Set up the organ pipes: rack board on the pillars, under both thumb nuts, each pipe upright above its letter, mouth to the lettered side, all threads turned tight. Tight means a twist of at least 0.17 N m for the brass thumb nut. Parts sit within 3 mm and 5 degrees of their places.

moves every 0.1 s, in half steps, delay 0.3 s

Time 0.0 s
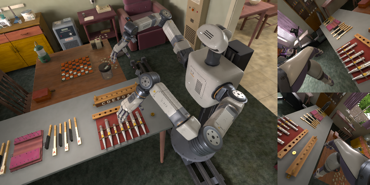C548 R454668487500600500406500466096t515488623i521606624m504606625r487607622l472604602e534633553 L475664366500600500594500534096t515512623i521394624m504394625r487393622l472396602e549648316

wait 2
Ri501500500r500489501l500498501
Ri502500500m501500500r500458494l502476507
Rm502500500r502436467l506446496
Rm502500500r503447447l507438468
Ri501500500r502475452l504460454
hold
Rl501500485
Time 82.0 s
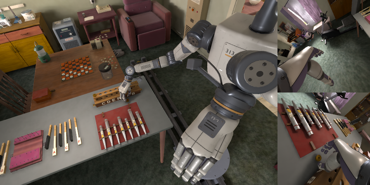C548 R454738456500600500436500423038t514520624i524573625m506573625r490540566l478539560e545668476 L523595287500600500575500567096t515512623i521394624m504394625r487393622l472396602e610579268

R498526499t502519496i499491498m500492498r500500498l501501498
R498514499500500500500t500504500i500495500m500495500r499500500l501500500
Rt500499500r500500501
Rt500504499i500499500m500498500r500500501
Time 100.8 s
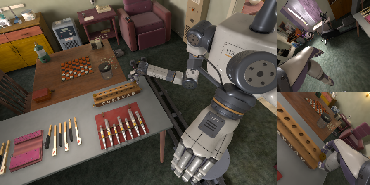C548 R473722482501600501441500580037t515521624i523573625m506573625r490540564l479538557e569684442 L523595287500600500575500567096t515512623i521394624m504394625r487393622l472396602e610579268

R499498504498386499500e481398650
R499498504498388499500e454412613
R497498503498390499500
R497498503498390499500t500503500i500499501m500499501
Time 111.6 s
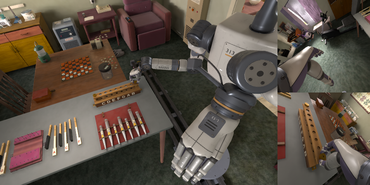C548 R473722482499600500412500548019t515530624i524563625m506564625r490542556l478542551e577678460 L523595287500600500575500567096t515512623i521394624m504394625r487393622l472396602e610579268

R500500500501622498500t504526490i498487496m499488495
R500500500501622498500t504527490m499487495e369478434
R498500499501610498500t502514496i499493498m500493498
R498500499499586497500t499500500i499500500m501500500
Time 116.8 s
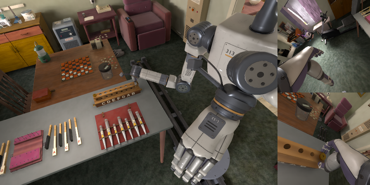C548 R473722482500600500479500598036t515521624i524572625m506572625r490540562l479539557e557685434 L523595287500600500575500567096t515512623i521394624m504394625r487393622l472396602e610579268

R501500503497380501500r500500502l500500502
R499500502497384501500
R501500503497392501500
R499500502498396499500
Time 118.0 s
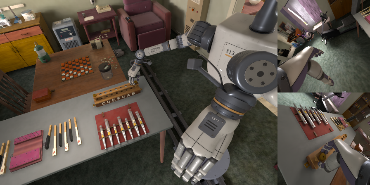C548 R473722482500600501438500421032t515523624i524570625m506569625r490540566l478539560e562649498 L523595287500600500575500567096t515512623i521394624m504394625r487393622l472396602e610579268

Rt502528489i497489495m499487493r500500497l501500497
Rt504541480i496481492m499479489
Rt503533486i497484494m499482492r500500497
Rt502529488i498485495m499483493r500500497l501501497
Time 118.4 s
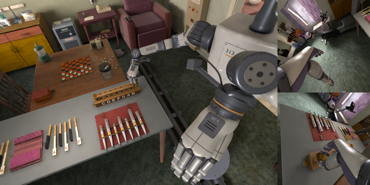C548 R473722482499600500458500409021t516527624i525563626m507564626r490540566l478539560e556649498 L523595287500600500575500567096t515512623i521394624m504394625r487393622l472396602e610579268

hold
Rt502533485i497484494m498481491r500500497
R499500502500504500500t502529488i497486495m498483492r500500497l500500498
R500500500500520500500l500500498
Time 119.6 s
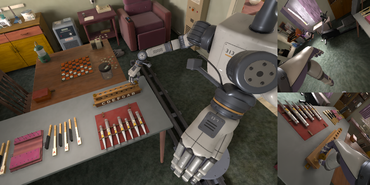C548 R473722482500600500414500449018t516530624i524562625m508564625r490541557l479541552e570652496 L523595287500600500575500567096t515512623i521394624m504394625r487393622l472396602e610579268

R498500499500600500500m505484492r500501499e501576390
R498500499500584500500e488548428
R500500500500562500500e483522467
R499500502501534498500m504481490
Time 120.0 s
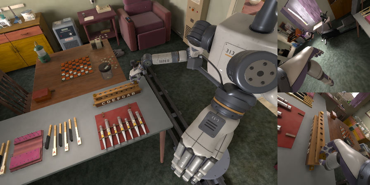C548 R473722482500600500401500514014t515531623i525562625m501559624r490542556l478541551e579668478 L523595287500600500575500567096t515512623i521394624m504394625r487393622l472396602e610579268

hold
hold
hold
R499500502500522500500i495479491m506481490e488500502
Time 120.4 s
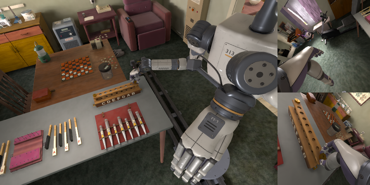C548 R473722482499600500417499555014t513532623i525562625m501560624r490543556l478541551e577675468 L523595287500600500575500567096t515512623i521394624m504394625r487393622l472396602e610579268

R499500502500548500500e475510488
R499500502501582498500e450522463
R501500503501602498500
R502500501501594498500e427528434
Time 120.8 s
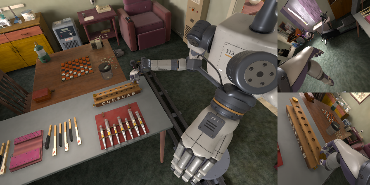C548 R473722482500600500418500557014t512532623i525562625m499560624r490543556l478541551e576675467 L523595287500600500575500567096t515512623i521394624m504394625r487393622l472396602e610579268

R504500501500574500500e441518455
R506500502501542498500i498478490m506478487
hold
Rt516539480i497481491
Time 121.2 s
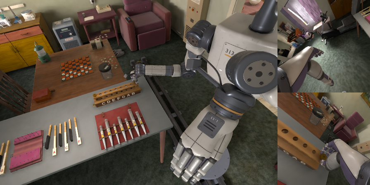C548 R472722481499600500467499594015t508532623i522562625m499561625r490543556l478541551e565680457 L523595287500600500575500567096t515512623i521394624m504394625r487393622l472396602e610579268

Rt516539480m501478488
R504500500498500499500
Rt508521493i497490496m499488495
Rt498501500i501498500m495498500
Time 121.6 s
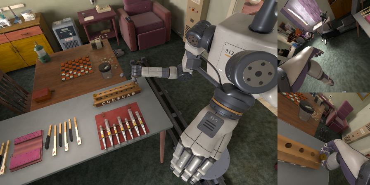C548 R472722482500600501484499599014t507532622i526559624m505563625r490543556l478541551e560681454 L523595287500600500575500567096t515512623i521394624m504394625r487393622l472396602e610579268

Rt496499499i501499499m495502500
Rt498497499i501501499m497504500
Rt501490500i500508500m499511500r500499502l500499501
Rt505490501i499510500m500511500r500498506l500498505
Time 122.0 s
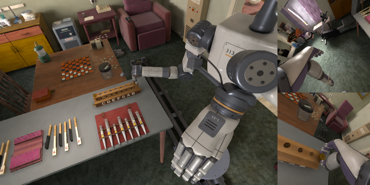C548 R473722482500600501485499599017t509530623i526562625m507563625r490543556l478541551e560681454 L523595287500600500575500567096t515512623i521394624m504394625r487393622l472396602e610579268

Rt506494501i497510500r500499504l500499504
Rt505499501i498504500m501503500r500497504l500499503
Rt503501501m501498501r500499505l500500502
hold
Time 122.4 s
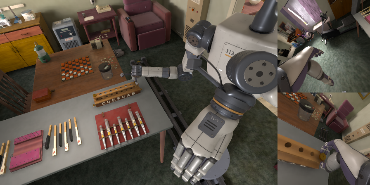C548 R473722482500600500485499599033t509522623i526569625m505572625r490542558l478540552e560681454 L523595287500600500575500567096t515512623i521394624m504394625r487393622l472396602e610579268

R500500500500488500500m501497500l501500502
R500500500500466500500t501500500i499499501m501497500r500500502
R500502500500436500500r500500501l500500502
R501500503500408500500m500499500l500500502e571458591
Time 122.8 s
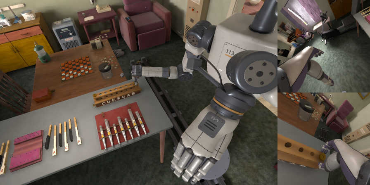C548 R473722482500600501484499599038t514521624i524573625m506574626r490540564l478540556e560681454 L523595287500600500575500567096t515512623i521394624m504394625r487393622l472396602e610579268

R501500503500402500500t500512500i500489500m500489500
R502500501498416499500i500497500m500488500
R500500496497444501500t500512500i500497499
R499502493497472501500t500507497i500489497m499499498
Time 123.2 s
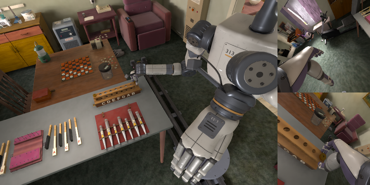C548 R473722482500600501448499585036t515521624i523573626m507570625r490540566l478540558e569677464 L523595287500600500575500567096t515512623i521394624m504394625r487393622l472396602e610579268

Rt501520492i500482495m499495495r500501498l501500498
Ri499487497m499492495r500500497
R496500499499506502500t502521493i499488497m500488495l501500497
R496500499499520502500t502521493i498488497m500487495r500500497
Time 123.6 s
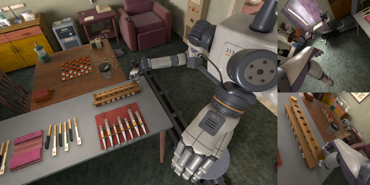C548 R473722483500600501418500557024t516528625i523572626m507563626r490540566l478540559e576669477 L523595288500600500575500567096t515512623i521394624m504394625r487393622l472396602e610579268

R495500496500538500500t502522492i498487497l500500498
R495500496500554500500t504524491r500501498l500501498e469538442
R497500497500558500500t506525491m500487495r500501498
R499500497500550500500t508527490m499485494
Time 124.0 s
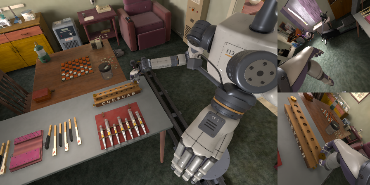C548 R473722482500600500420500560019t515530624i524565625m506563624r490540563l479540556e576670476 L523595287500600500575500567096t515512623i521394624m504394625r487393622l472396602e610579268

R501500498500534500500t509528489i498489496m499484493r500501498l500500499
R501500498500518500500t511529489i498488496m499483492
hold
Rt513530488i497487495m500482492r499501499
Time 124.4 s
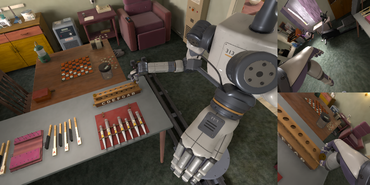C548 R473722482500600500445500583019t511530623i524563625m506565625r490541560l479541554e570677465 L523595287500600500575500567096t515512623i521394624m504394625r487393622l472396602e610579268

Rt513531487i497486495l500501499
R500500500500504500500t513532486i496485494m499481491
R498500499500516500500t514533485m499480491r500500499
R498500499500528500500t514534484i496484493
R501500498500536500500t515535483m499480490
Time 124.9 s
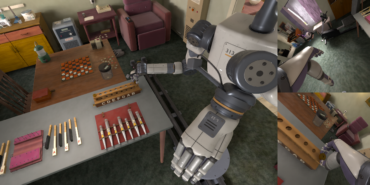C548 R473722482500600501451499587018t511531623i525562625m507564625r490542559l478541553e569678463 L523595287500600500575500567096t515512623i521394624m504394625r487393622l472396602e610579268

R501500498500536500500t515536482i497483493m498479489r500501499l500500499
R501500498500524500500t516537482m498478489
Rt517537481i496482493m498477489
Rt518538480i495481492m497476488r500500499
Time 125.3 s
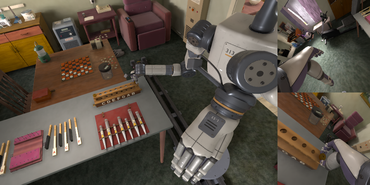C548 R473722482499600501464499593018t510531623i524562624m507564625r490542558l478541553e566680459 L523595287500600500575500567096t515512623i521394624m504394625r487393622l472396602e610579268

Rt518539479
Rt519540478i495480491m497475487
Rt511522493i497490497m497487495
R500498500t499500500i501500500m500499500
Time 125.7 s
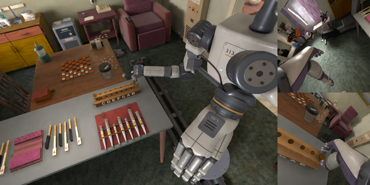C548 R473722482499600501473499596017t510532623i525562624m508565625r490543557l478541552e563681456 L523595287500600500575500567096t515512623i521394624m504394625r487393622l472396602e610579268

Rt499498500i500502500m502502500
R500498500t500496500i500504500m501504500
Rt503490500i500510500m501509499r500499502l500500502
Rt505489500i500512500m500509499r500497503l501499504
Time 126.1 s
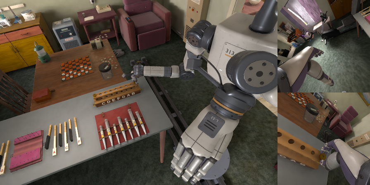C548 R473722482500600501473499596018t510531623i525563625m506565625r490543556l478541552e563681456 L523595287500600500575500567096t515512623i521394624m504394625r487393622l472396602e610579268

Rt504493501i498509501m499506500r500498506l500499503
Rt503498501i498502501m498500501r500499504l501497504
R500492500r500500503l501499503
R500480500t501501500r500500502l501499504e496498509
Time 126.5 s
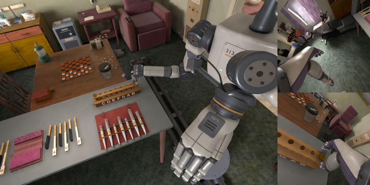C548 R473722482500600501474499597036t511522624i526571625m508574625r490541558l478541553e563681456 L523595287500600500575500567096t515512623i521394624m504394625r487393622l472396602e610579268

R499464491500496500500r500500502l500500502e497496512
R499456476500486500500r500500502l500500502e501496513
R498464456498476499500i500499500r500500502
R499488444498468499500r500500502
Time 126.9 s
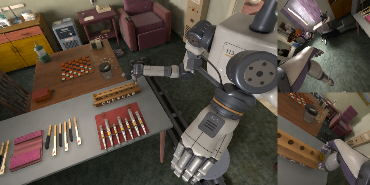C548 R473720482499600501474499597039t514520624i524574626m506574626r490540563l479539558e563681456 L523595287500600500575500567096t515512623i521394624m504394625r487393622l472396602e610579268

R498510435500462500500t501503500i500497500m500497499
R497518432500460500500t501512498i499493499m500493498r500501499l501500498
R498518430500458500500t501505499i500497499m500497499r500501500l501500500
R497516432500460500500t500499501i500501500m500500501r500500501
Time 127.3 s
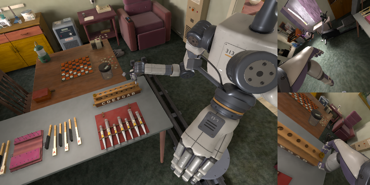C548 R472713474500600500460500592038t514520624i524573626m506574626r490540565l478539559e564680458 L523595287500600500575500567096t515512623i521394624m504394625r487393622l472396602e610579268

R497518432500460500500m500502501r500500501l500500501e512494513
R496516429498460499500t500496501e507492516
R497516432498460499500
R497516432500460500500
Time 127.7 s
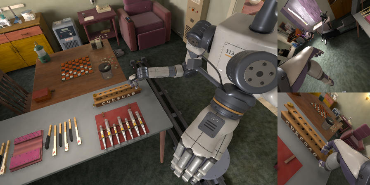C548 R472717461500600501437499577028t515527623i524569625m506570625r490541566l479539559e569680459 L523595287500600500575500567096t515512623i521394624m504394625r487393622l472396602e610579268

R497518432500460500500
R497516432500460500500
R497516432498460499500
R497516432497460501500
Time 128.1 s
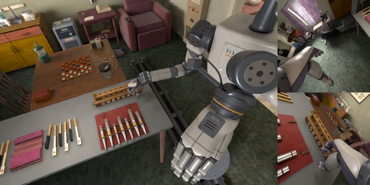C548 R471720447500600501418500557033t515523624i524571625m506571625r490540566l479539560e570678462 L523595287500600500575500567096t515512623i521394624m504394625r487393622l472396602e610579268

R497516432499460502500
R499518433500460500500
R497516432500460500500e470494516
R497516432498460499500
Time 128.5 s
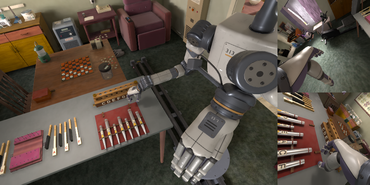C548 R470724433500600501405500532033t515523624i524571625m506571625r490540566l479539560e568678464 L523595287500600500575500567096t515512623i521394624m504394625r487393622l472396602e610579268

R495516431498460499500
R497518432498460499500
R496516434500462500500
R498514436500462500500
